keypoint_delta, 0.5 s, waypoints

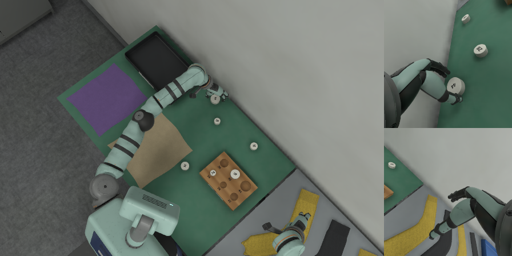R 356 1280 84, 0 100 1, 77 0 64, 81, tips 13 -10 103, 18 89 104, 3 90 105. L 122 1521 658, 0 100 0, -98 0 18, 57, tips 13 -4 104, 18 -74 105, 4 -74 105. Base. Camera 1555, 1 95 32, 100 -1 0

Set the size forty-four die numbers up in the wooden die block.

R500500500499500501499500501t500500500 L499512500534501493466501505t501476497i499517498m500513498
